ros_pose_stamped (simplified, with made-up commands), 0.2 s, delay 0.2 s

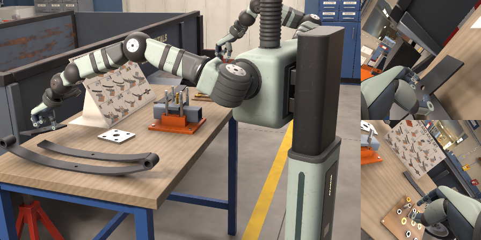R 440 -372 992, 0 1 -100, 96 26 0, 10, tips 12 23 105, 12 56 106, 6 36 62, -9 34 55. L 701 381 865, 2 1 -100, -96 -27 -2, 24, tips 13 -16 91, 13 -67 92, 5 -38 53, -8 -36 47. Base. Camera -507 1233 1388, 56 -76 -34, -81 -59 -3
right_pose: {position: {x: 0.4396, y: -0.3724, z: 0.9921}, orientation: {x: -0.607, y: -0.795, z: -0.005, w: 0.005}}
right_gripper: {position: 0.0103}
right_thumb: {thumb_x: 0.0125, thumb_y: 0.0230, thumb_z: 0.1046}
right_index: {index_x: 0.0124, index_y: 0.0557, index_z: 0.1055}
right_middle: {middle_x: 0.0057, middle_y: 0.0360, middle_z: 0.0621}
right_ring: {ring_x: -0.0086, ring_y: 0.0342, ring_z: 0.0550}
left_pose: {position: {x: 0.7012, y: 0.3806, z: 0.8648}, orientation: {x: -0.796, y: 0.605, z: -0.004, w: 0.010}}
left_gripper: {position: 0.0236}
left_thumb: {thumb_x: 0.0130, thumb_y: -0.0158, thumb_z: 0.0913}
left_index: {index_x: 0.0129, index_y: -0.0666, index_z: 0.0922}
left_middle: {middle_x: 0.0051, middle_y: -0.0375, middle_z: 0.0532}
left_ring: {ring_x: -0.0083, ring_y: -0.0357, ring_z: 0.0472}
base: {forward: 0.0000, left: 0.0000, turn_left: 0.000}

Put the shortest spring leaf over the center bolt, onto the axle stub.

right_pose: {position: {x: 0.4390, y: -0.3717, z: 0.9922}, orientation: {x: -0.607, y: -0.795, z: -0.005, w: 0.005}}
right_gripper: {position: 0.0106}
right_thumb: {thumb_x: 0.0126, thumb_y: 0.0233, thumb_z: 0.1046}
right_index: {index_x: 0.0123, index_y: 0.0553, index_z: 0.1054}
right_middle: {middle_x: 0.0056, middle_y: 0.0361, middle_z: 0.0623}
right_ring: {ring_x: -0.0086, ring_y: 0.0340, ring_z: 0.0547}
left_pose: {position: {x: 0.7007, y: 0.3808, z: 0.8663}, orientation: {x: -0.796, y: 0.606, z: -0.005, w: 0.010}}
left_gripper: {position: 0.0084}
left_thumb: {thumb_x: 0.0140, thumb_y: -0.0335, thumb_z: 0.0842}
left_index: {index_x: 0.0159, index_y: -0.0474, index_z: 0.0846}
left_middle: {middle_x: 0.0051, middle_y: -0.0376, middle_z: 0.0531}
left_ring: {ring_x: -0.0083, ring_y: -0.0358, ring_z: 0.0472}
base: {forward: -0.0940, left: 0.0501, turn_left: 0.001}
